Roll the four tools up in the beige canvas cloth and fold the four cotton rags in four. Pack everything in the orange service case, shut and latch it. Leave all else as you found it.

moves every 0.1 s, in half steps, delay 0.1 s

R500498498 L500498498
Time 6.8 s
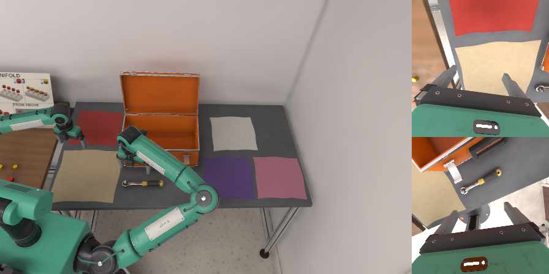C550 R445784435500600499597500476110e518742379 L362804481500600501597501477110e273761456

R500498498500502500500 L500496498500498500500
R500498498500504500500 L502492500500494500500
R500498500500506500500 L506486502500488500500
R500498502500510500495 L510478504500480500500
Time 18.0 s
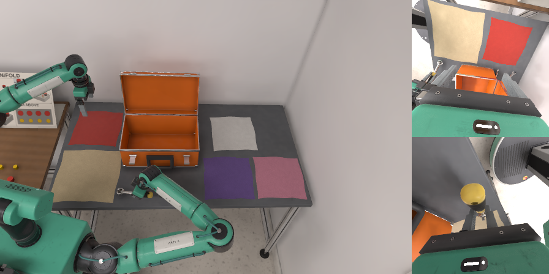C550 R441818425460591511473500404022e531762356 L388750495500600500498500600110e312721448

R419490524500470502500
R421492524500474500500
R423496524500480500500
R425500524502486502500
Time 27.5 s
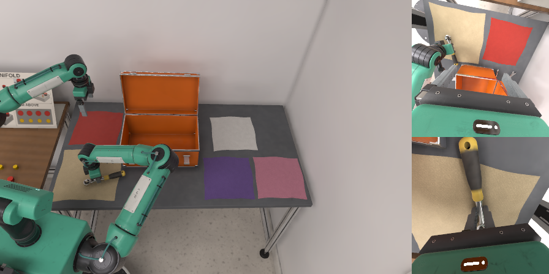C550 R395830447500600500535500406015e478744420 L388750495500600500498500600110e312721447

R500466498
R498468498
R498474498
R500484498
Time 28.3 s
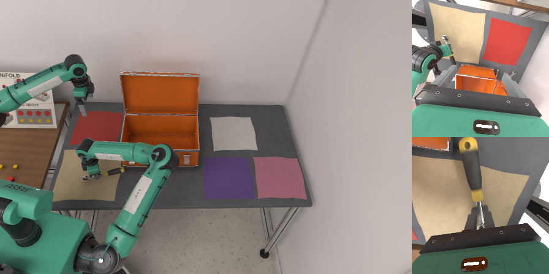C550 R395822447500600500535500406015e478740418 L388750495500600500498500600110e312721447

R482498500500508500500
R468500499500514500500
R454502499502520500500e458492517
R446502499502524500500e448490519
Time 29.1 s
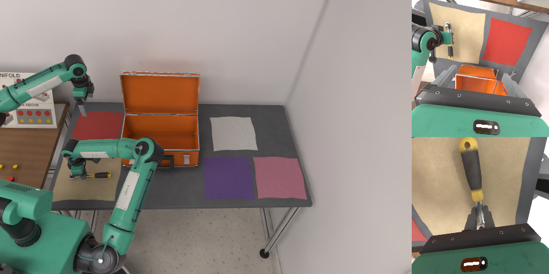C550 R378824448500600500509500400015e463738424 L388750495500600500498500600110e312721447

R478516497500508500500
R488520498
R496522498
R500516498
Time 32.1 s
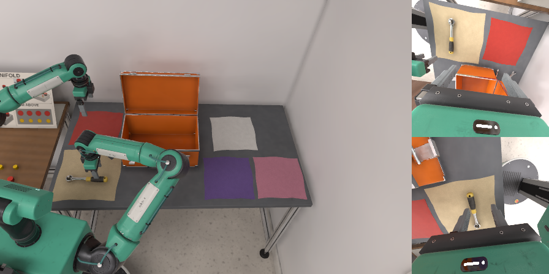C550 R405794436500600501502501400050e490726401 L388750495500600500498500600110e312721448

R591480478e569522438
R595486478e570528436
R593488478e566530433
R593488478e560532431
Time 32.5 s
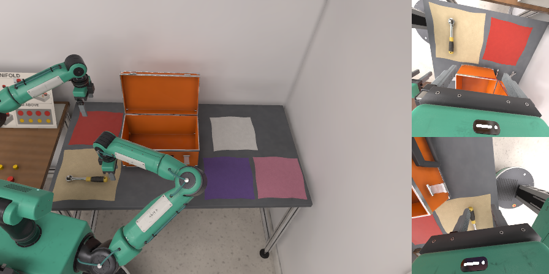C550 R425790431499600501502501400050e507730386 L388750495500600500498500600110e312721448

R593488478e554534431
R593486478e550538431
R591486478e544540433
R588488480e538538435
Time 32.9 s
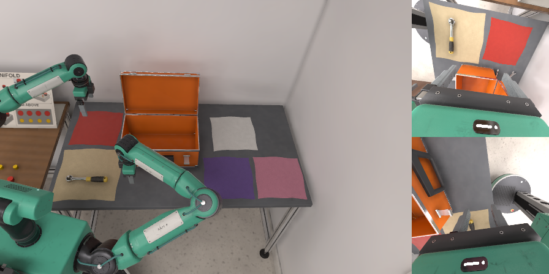C550 R446787427499600500502500400050e520738369 L388750495500600500498500600110e312721448

R578488482
R566490484
R544492489
R524494495
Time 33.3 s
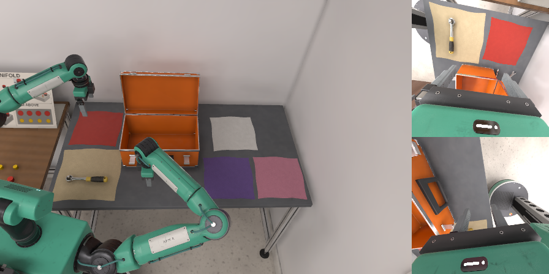C550 R464785423499600500502500400050e527746356 L388750495500600500498500600110e312721448

R508496496
R500498498
hold
hold
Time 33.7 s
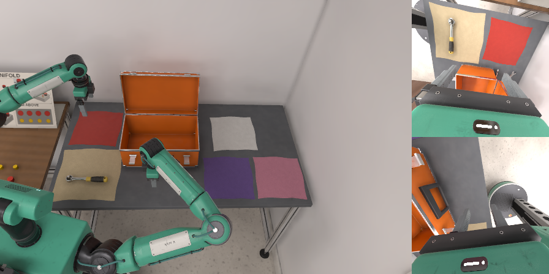C550 R468785422500600500502500400050e528748353 L388750495500600500498500600110e312721448

hold
hold
R494498500
hold
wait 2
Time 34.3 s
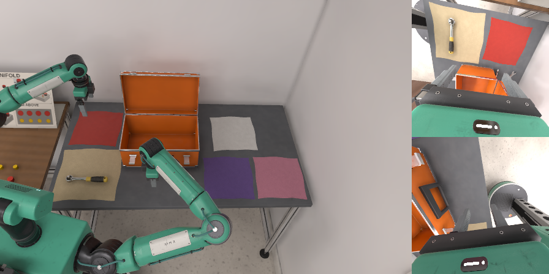C550 R467785422500600500502500400050e528747354 L388750495500600500498500600110e312721448

R498496498
R498492498e498490502 Le500500504
R496486498e498484502 L496500498
R496480498e498480504 Le496490506
R496476498e500476504 Le496488508
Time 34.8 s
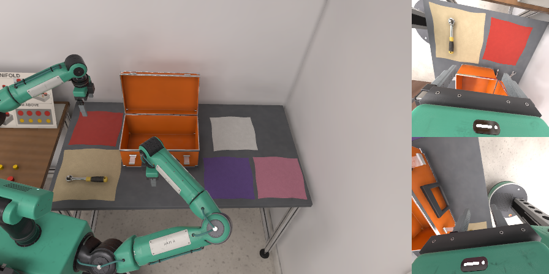C550 R467783422500600500502500400050e528746353 L388750495500600500498500600110e311720448

R498472498e500472504 Le494484508
R498468498e500468504 Le492482510
R498464498e498464504 Le492480510
R498460498e498462504 Le492478510
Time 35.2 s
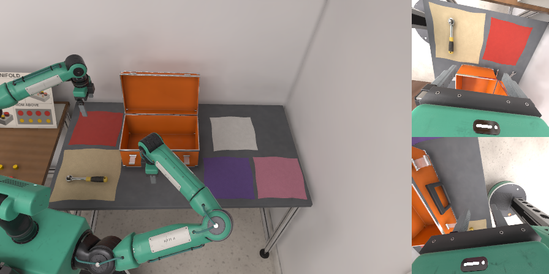C550 R467776422500600500502500400050e528740353 L388750495500600500498500600110e309716449

R498458498e498460506 L498500496e492478510
R496456498e498458506 Le494476510
R496458498e498458506 Le494478510
R498458498e498458504 Le494478510
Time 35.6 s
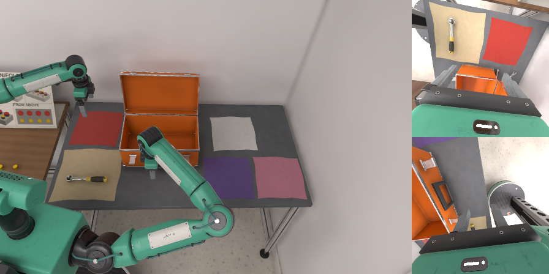C550 R467767422500600500502500400050e528731353 L388750495500600500498500600110e307710451

R498458498e500458504 Le494478510
R498460498e500460506 Le496478510
R498464498e498464506 L498498498e498480508
R498468500e498468506 L496496498e498484508
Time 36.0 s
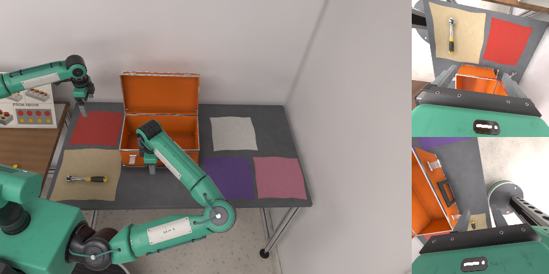C550 R467758422500600500502500400050e528722353 L388750495500600500498500600110e305705453

R496470498e498472506 Le498486506
R496476498e498478506 Le500490506
R498482498e498484506
R498486498e498488504
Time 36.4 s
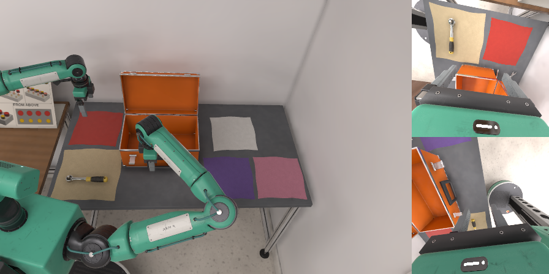C550 R467753422500600500502500400050e528716353 L388750495500600500498500600110e304701454

L498496498
hold
hold
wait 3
L496498498 B500499500
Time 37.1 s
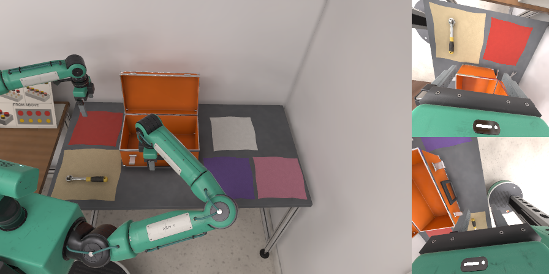C550 R467752422500600500502500400050e528714353 L388750495500600500498500600110e304700454

hold
L496498496 B501498501
L494498496 B502498501
L492498496 B502497501
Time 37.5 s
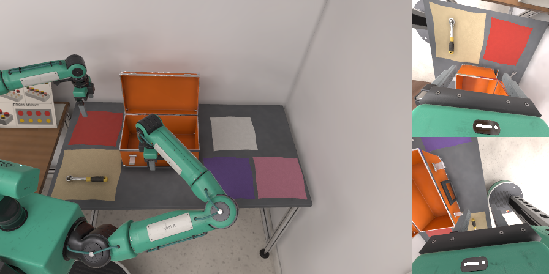C550 R468752422500600500502500400050e528714353 L388750495500600500498500600110e304700454

L492498496 B502497501
L492498494 B502496502
L492498494 B502495502
L490498496500502500500 B503495502
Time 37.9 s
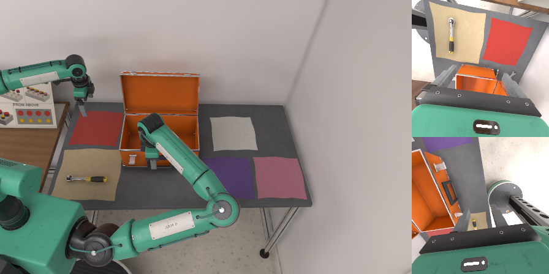C550 R469752423500600500503500400050e530714355 L388750495500600500497500600110e304700454

L490498494 B503495502
L490498494 B503494502
L488498494 B504493503
L490498492500502498500 B504493503
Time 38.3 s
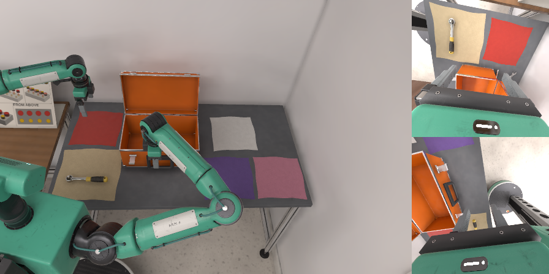C550 R471752425500600500503500400050e532714356 L388750495500600500498500600110e304700454

L488500494 B504493503
L486498494 B504493503
L486496492 B505492503
L486498490500502500500 B505491503
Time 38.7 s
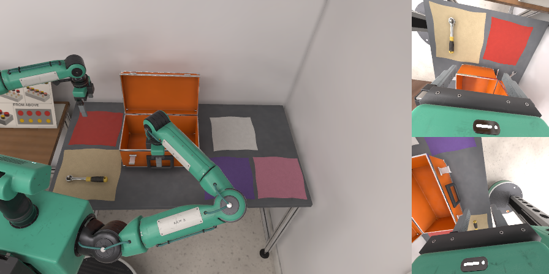C550 R474752426500600500504500400050e536714359 L388750495500600500497500600110e303700454

L486500492 B505491504
L486498492500502500500 B505490504
L484498492 B505490504
L484498490500502500500 B506490504
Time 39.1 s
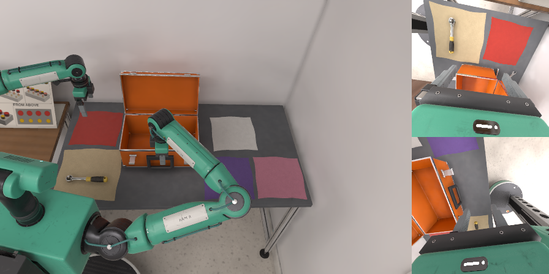C550 R477752429500600500506500400050e540714362 L388750495500600500498500600110e304700454

L484498490 B506489504
L484498492 B506489504
L484498490500502500500 B506489505
L482496488e488496494 B507488505
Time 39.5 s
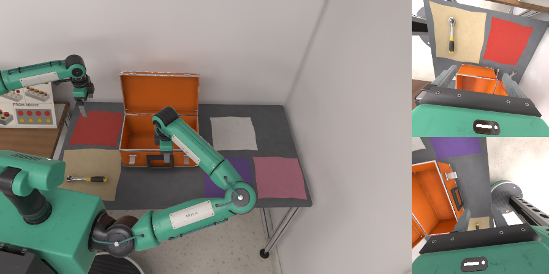C550 R481752432500600500507500400050e545714366 L388750495500600500497500600110e304700454

L480498490500502500500 B507487505
L482498490 B507488505
L482500490500502500500 B507488505
L480498488 B507487505
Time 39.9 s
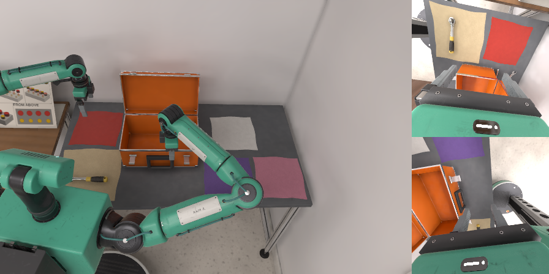C550 R486752435500600500508500400050e550715370 L388750495500600500497500600110e304700453

L480498488500502500500 B507486505
L480498488 B508486505
L482498488500502500500 B508486506
L480498490500504500500 B507486506
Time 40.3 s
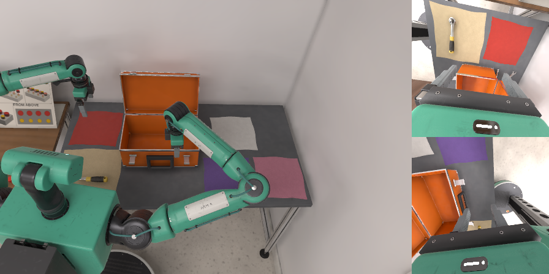C550 R491752439500600500510500400050e556715375 L388750495500600500497500600110e305700452

L478498487 B508486506
L478498487500502500500 B508486505
L480498490 B508486505
L480500488500502500500 B508486506
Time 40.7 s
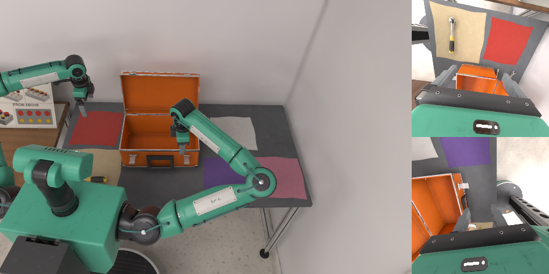C550 R495752443500600500512500401050e562715380 L388750495500600500498500600110e305701451

L480498486 B508485506
L478498487500502500500 B508485506
L478498487 B509485506
L480498488500502500500 B509485506
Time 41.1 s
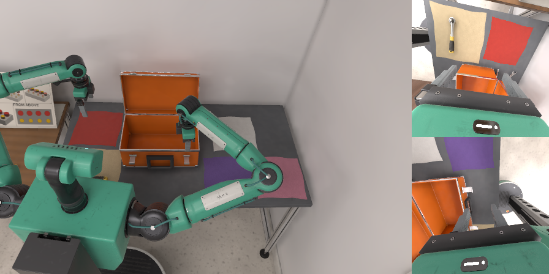C550 R501752447500600500514500401050e569715386 L388750495500600500497500600110e306701450

L478500487500504500500e486498490 B508485506
L478498485 B508485506
L478496485500502500500 B508485506
L478498485500502500500 B508484506
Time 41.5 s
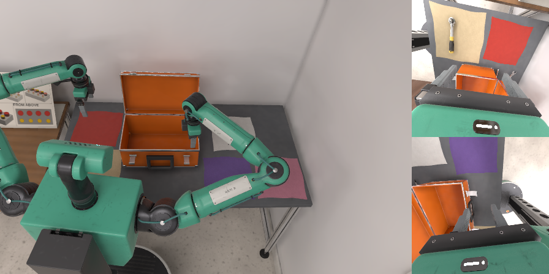C550 R506752452500600500515500401050e575714391 L388750495500600500497500600110e307701448

L480500488500502500500 B509484506
L480500488500502500500 B509485506
L478498487500502500500 B508485506
L478498487500504500500 B508485506
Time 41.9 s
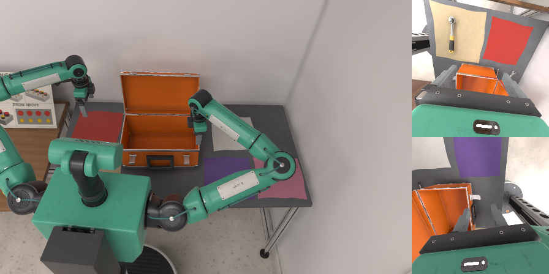C550 R511752456500600500517500401050e581714398 L389750495500600501497499600110e309703446

L480498486 B508485506
L480498488 B508486506
L480498488498502500500 B508486506
L480498488 B508486506
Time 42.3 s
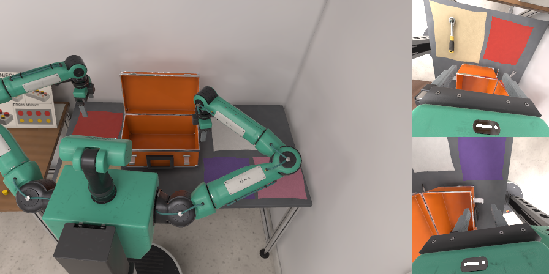C550 R516752461500600500519500402050e587714403 L389750495500600501497499600110e310704444

L480500488500502500500 B508485506
L480498488 B508485506
L482498488500502500500 B508486506
L482498488500504500500 B508487505
